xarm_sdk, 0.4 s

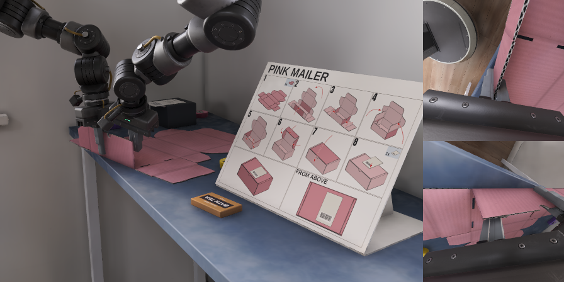R 416 -102 51, 40 29 -87, -13 96 26, 0. L 423 19 22, 1 -11 -99, 96 -29 4, 3. Base. Camera -574 -956 406, 81 52 -26, 54 -84 -1
right.set_servo_cartesian([415.8, -102.1, 50.6, 163.4, 24.9, -179.2])
right.set_gripper_position(0)
left.set_servo_cartesian([423.0, 19.1, 22.4, 177.8, 6.0, 72.7])
left.set_gripper_position(20)
base.move(0.0, 0.0, 0.0)

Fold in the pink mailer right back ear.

right.set_servo_cartesian([418.8, -148.6, 121.1, 162.3, 19.5, -184.5])
left.set_servo_cartesian([394.7, 23.3, 46.6, 181.1, 10.9, 73.2])
left.set_gripper_position(0)
base.move(0.1, 0.0, 0.0)
